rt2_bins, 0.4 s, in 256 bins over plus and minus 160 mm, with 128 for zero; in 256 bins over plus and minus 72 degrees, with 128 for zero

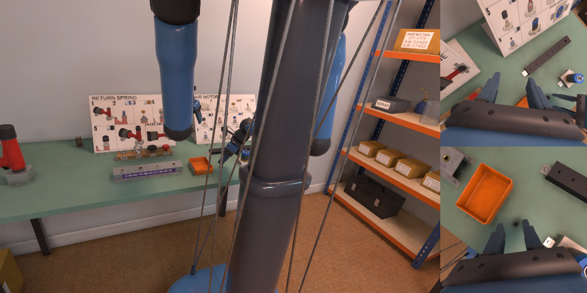R 386 -65 49, 32 33 -89, 72 -69 0, 39. L 565 42 201, 35 -36 -87, -71 -71 0, 56. Base. Camera -538 319 603, 84 -33 -43, -33 -94 8

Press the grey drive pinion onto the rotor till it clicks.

0 130 130 124 128 128 128 163 128 128 128 128 128 128 103 128 128 128
